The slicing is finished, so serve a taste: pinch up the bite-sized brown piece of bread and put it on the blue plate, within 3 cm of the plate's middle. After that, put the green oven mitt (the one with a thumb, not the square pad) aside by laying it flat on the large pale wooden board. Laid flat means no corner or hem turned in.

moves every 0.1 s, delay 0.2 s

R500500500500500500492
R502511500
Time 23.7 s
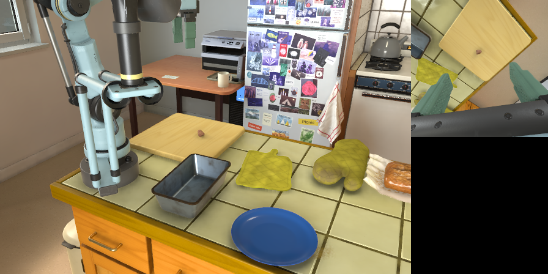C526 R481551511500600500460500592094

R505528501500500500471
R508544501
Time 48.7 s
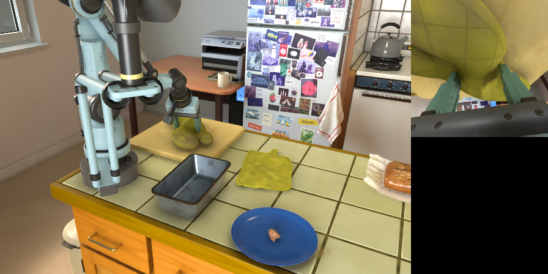C526 R482621515511589545403500524066

R500459499
R500454500
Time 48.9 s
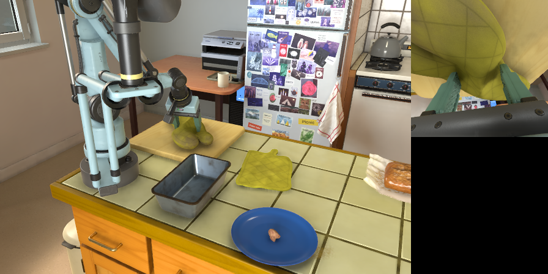C526 R482619515511589545403500524066

R500453500
R500456500
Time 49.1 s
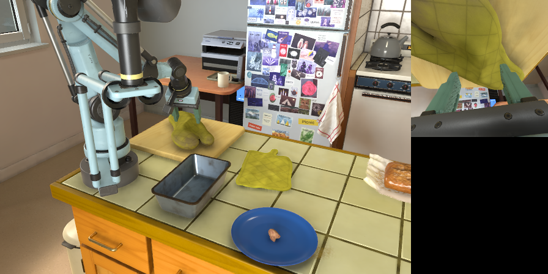C526 R482613515511589545403500524065

R500463500
R500470500
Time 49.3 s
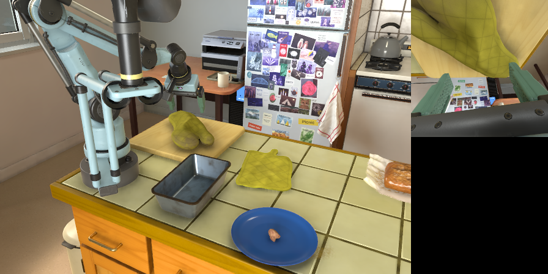C526 R482601515510589545403500524094

R500482501
hold
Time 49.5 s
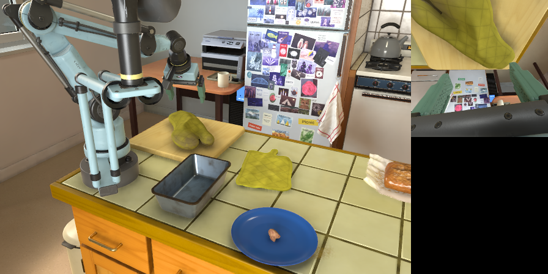C526 R482594515511589545403500524094

hold
hold
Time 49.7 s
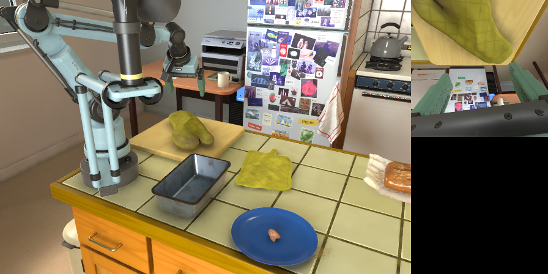C526 R482588515511589545403500524094

hold
hold
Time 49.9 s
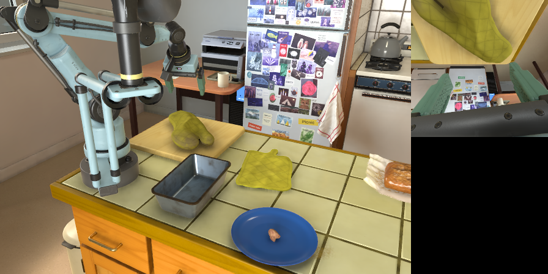C526 R482588515511589545403500524094

hold
hold
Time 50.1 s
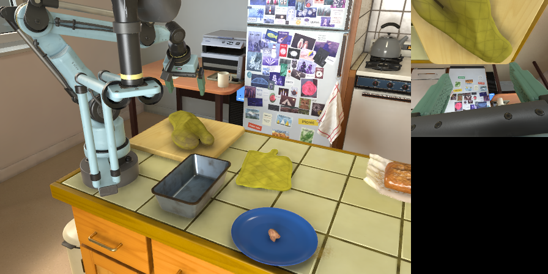C526 R482588515511589545403500524094

hold
hold
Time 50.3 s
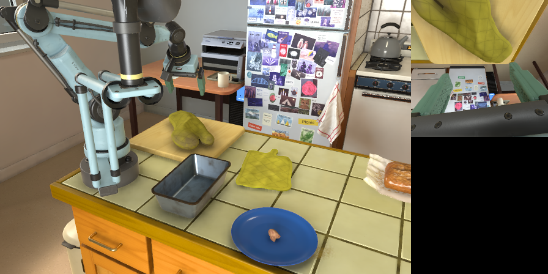C526 R482588515511589545403500524094

hold
hold
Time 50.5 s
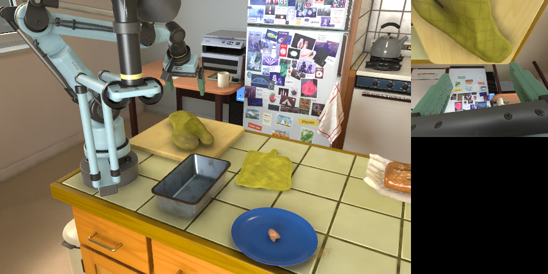C526 R482588515511589545403500524094

done
